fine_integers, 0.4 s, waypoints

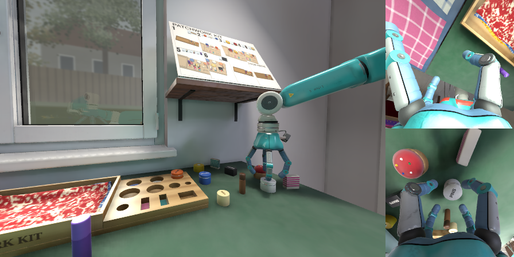R 340 -480 834, 0 -1 -100, -51 86 -1, 62, tips 0 -38 124, 38 0 123, 0 37 123, -38 0 123. L 440 250 969, 0 1 -100, 88 -47 0, 67, tips 0 40 124, 96 0 109, 0 -40 123, -96 0 109. Base. Head -36 2. Camera 152 -53 986, 81 -59 -4, -59 -81 0
34018,-47966,83402,-8258,30278,-100,6209,0,-3816,12353,3763,0,12318,0,3733,12314,-3784,0,12311,44049,25046,96855,-26882,-16190,-105,6651,0,3992,12355,9585,0,10883,0,-3999,12330,-9625,0,10857,0,0,0,-6273,350

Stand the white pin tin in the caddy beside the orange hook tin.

33481,-47851,82163,-8257,30277,-105,6210,0,-3814,12357,3773,0,12312,0,3744,12308,-3794,0,12305,44067,25050,96846,-26882,-16190,-102,6623,0,4005,12354,9614,0,10858,0,-4010,12324,-9577,0,10839,1,0,0,-6272,353
